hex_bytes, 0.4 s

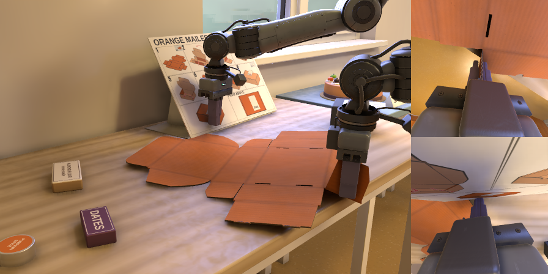R 23 311 1129, -5 100 2, 60 1 80, 0. L 262 326 705, -1 100 3, 38 -3 92, 7. Base. Camera 1133, 0 30 95, 100 0 0

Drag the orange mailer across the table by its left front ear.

7FE7F68067F980B7FEFEE7E381D8037EC7F57F3FFF800800800
